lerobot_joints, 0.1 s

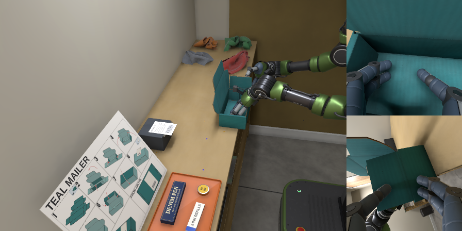R joints 24 -6 75 117 -89 73, 484 -148 942, 50 83 -27, -24 -17 -96, 45, tips 0 -32 145, 12 30 147, -12 31 147. L joints -24 -6 98 25 -51 90, 530 33 883, 60 9 -79, 1 -99 -11, 44, tips 0 31 145, 12 -30 146, -12 -30 147. Torso joints 725. Base. Camera 388 1133 1674, 30 -76 -58, -95 -30 -10
{"right_j1.pos": 24.1, "right_j2.pos": -6.3, "right_j3.pos": 75.4, "right_j4.pos": 116.7, "right_j5.pos": -88.6, "right_j6.pos": 73.3, "right_grip.pos": 36, "right_thumb_x.pos": 0.0, "right_thumb_y.pos": -31.6, "right_thumb_z.pos": 145.4, "right_index_x.pos": 11.5, "right_index_y.pos": 30.0, "right_index_z.pos": 146.9, "right_middle_x.pos": -11.5, "right_middle_y.pos": 30.7, "right_middle_z.pos": 146.7, "left_j1.pos": -23.6, "left_j2.pos": -5.7, "left_j3.pos": 98.1, "left_j4.pos": 25.5, "left_j5.pos": -51.4, "left_j6.pos": 89.8, "left_grip.pos": 35, "left_thumb_x.pos": 0.0, "left_thumb_y.pos": 31.2, "left_thumb_z.pos": 145.3, "left_index_x.pos": 11.5, "left_index_y.pos": -29.9, "left_index_z.pos": 146.3, "left_middle_x.pos": -11.5, "left_middle_y.pos": -30.3, "left_middle_z.pos": 146.5, "t1.pos": 725.4, "forward.pos": 0.0, "left.pos": 0.0, "turn_left.pos": 0.0}

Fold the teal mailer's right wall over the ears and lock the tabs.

{"right_j1.pos": 22.7, "right_j2.pos": -3.7, "right_j3.pos": 74.6, "right_j4.pos": 112.7, "right_j5.pos": -94.6, "right_j6.pos": 67.3, "right_grip.pos": 36, "right_thumb_x.pos": 0.0, "right_thumb_y.pos": -31.9, "right_thumb_z.pos": 145.9, "right_index_x.pos": 11.5, "right_index_y.pos": 30.0, "right_index_z.pos": 147.2, "right_middle_x.pos": -11.5, "right_middle_y.pos": 30.2, "right_middle_z.pos": 147.0, "left_j1.pos": -23.8, "left_j2.pos": -5.2, "left_j3.pos": 96.8, "left_j4.pos": 24.7, "left_j5.pos": -51.4, "left_j6.pos": 90.2, "left_grip.pos": 43, "left_thumb_x.pos": 0.0, "left_thumb_y.pos": 41.9, "left_thumb_z.pos": 146.9, "left_index_x.pos": 11.5, "left_index_y.pos": -30.0, "left_index_z.pos": 146.2, "left_middle_x.pos": -11.5, "left_middle_y.pos": -30.3, "left_middle_z.pos": 146.6, "t1.pos": 724.8, "forward.pos": 0.1, "left.pos": 0.0, "turn_left.pos": 0.0}
